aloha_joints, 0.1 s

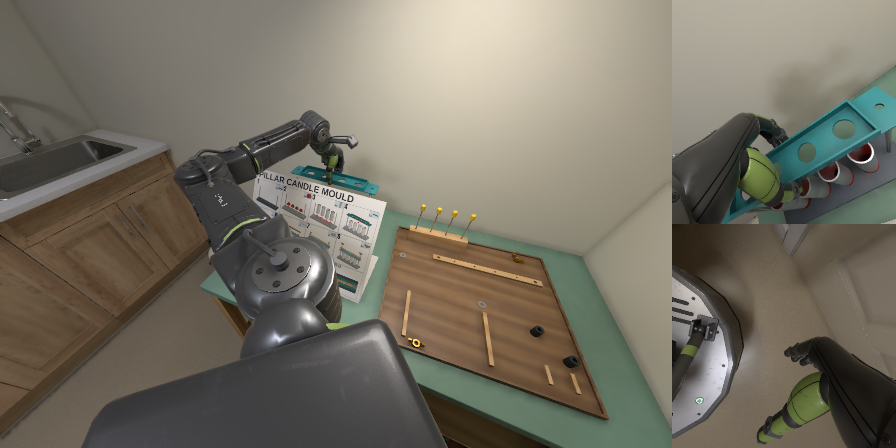R joints 20 28 -109 31 106 -22 22, 123 -332 438, -71 23 -67, 61 -28 -74, 96, tips 15 -12 123, 21 106 124, 4 106 125, -13 107 122, -28 104 102. L joints 97 116 -89 88 71 -63 25, 240 744 1029, -2 2 -100, -64 -77 0, 51, tips 15 -13 124, 23 -79 125, 6 -79 126, -10 -42 56, -22 -42 51. Torso joints 449. Base. Head 73 42. Camera 45 83 1425, 22 71 -67, 96 -29 0
[1.685, 2.028, -1.559, 1.541, 1.234, -1.095, 0.428, 0.53, 0.015, -0.013, 0.124, 0.023, -0.079, 0.125, 0.006, -0.079, 0.126, -0.010, -0.042, 0.056, -0.022, -0.042, 0.051, 0.347, 0.487, -1.901, 0.536, 1.842, -0.378, 0.392, 1.00, 0.015, -0.012, 0.123, 0.021, 0.106, 0.124, 0.004, 0.106, 0.125, -0.013, 0.107, 0.122, -0.028, 0.104, 0.102, 0.449, 0.000, 0.000, 0.000, 1.273, 0.730]

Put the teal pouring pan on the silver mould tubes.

[1.680, 2.061, -1.565, 1.585, 1.231, -1.091, 0.443, 0.37, 0.016, -0.031, 0.121, 0.023, -0.070, 0.124, 0.006, -0.069, 0.123, -0.010, -0.042, 0.057, -0.021, -0.042, 0.051, 0.347, 0.486, -1.900, 0.536, 1.842, -0.379, 0.393, 1.00, 0.015, -0.012, 0.123, 0.021, 0.106, 0.124, 0.004, 0.106, 0.125, -0.013, 0.107, 0.122, -0.028, 0.104, 0.102, 0.450, 0.000, 0.000, 0.000, 1.272, 0.730]
